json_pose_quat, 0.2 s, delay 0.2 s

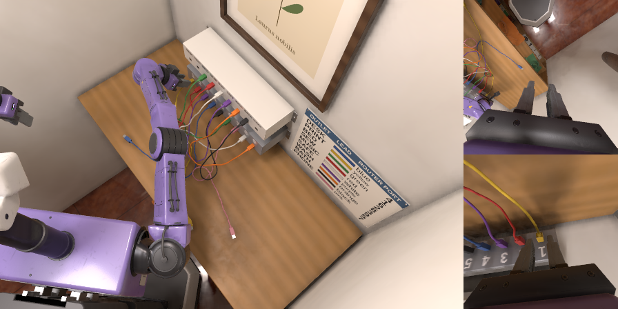R 738 -140 141, 47 -44 -76, 68 73 0, 27. L 356 200 421, 17 0 -99, 0 100 0, 27. Base. Camera -23 -410 1220, 40 4 -91, 13 -99 1
{"right": {"position": [0.738, -0.140, 0.141], "rotation": [0.319, 0.346, 0.873, -0.126], "gripper": 0.027}, "left": {"position": [0.356, 0.200, 0.421], "rotation": [0.085, 0.000, 0.996, 0.000], "gripper": 0.027}, "base": [0.000, 0.000, 0.000]}

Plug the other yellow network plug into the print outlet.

{"right": {"position": [0.701, -0.119, 0.223], "rotation": [0.312, 0.366, 0.867, -0.131], "gripper": 0.030}, "left": {"position": [0.355, 0.200, 0.422], "rotation": [0.086, 0.000, 0.996, 0.000]}}
